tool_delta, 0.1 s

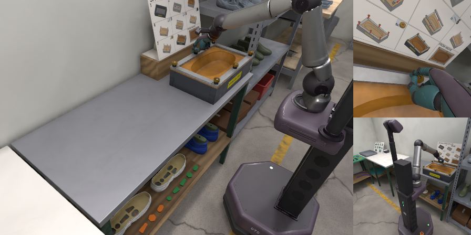R 167 560 1199, 0 100 0, -41 0 91, 0, tips 33 78 95, 32 106 123, 5 40 64, -10 38 58, -22 38 54. Base. Camera 1509, 4 64 77, 100 -7 0

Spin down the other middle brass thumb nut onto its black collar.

R484511499500500501500t500500500i501508497m500500500r500500501l500500500 B500500500
